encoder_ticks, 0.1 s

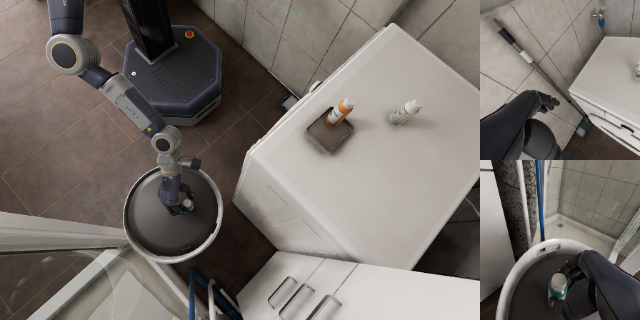R joints 43 49 -85 41 6 -39 117, 647 -420 565, 44 14 -89, 33 -94 1, 25, tips 15 28 124, 21 68 126, 4 68 125, -12 63 122, -28 64 109. L joints -40 103 44 57 -92 -108 39, 573 145 1116, 5 -16 -99, -47 -88 12, 96, tips 15 12 123, 21 -106 124, 4 -106 125, -13 -107 122, -28 -104 102. Torso joints 441. Camera 804 -432 1461, -16 26 -95, 70 71 8
2542,2610,1086,2518,2120,1604,3382,25,15,28,124,21,68,126,4,68,125,-12,63,122,-28,64,109,1598,3221,2548,2692,1000,816,2489,96,15,12,123,21,-106,124,4,-106,125,-13,-107,122,-28,-104,102,441

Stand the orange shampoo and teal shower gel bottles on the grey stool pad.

2542,2611,1086,2519,2121,1603,3381,11,18,46,119,21,53,122,4,64,124,-12,63,122,-28,64,109,1599,3221,2548,2692,1000,816,2489,96,15,12,123,21,-106,124,4,-106,125,-13,-107,122,-28,-104,102,441
